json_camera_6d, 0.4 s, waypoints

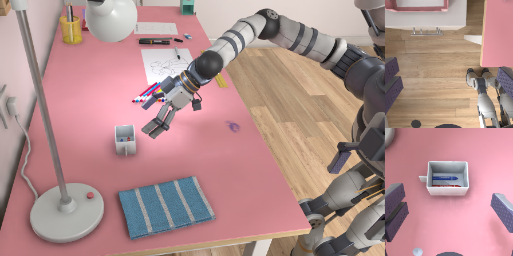R -127 -24 941, -74 60 31, -19 -62 76, 109. L 255 117 539, -24 78 57, -19 -62 76, 120. Camera 1413, 8 -78 -62
{"right": {"position": [-0.127, -0.024, 0.941], "rotation": [-0.648, -0.500, -0.575, -0.194, -0.622, 0.759], "gripper": 0.109}, "left": {"position": [0.255, 0.117, 0.539], "rotation": [-0.951, -0.079, -0.299, -0.188, -0.619, 0.762], "gripper": 0.120}}

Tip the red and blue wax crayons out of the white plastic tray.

{"right": {"position": [-0.134, -0.015, 0.946], "rotation": [-0.638, -0.513, -0.574, -0.193, -0.616, 0.764], "gripper": 0.109}, "left": {"position": [0.256, 0.117, 0.540], "rotation": [-0.951, -0.077, -0.299, -0.189, -0.618, 0.763], "gripper": 0.120}}
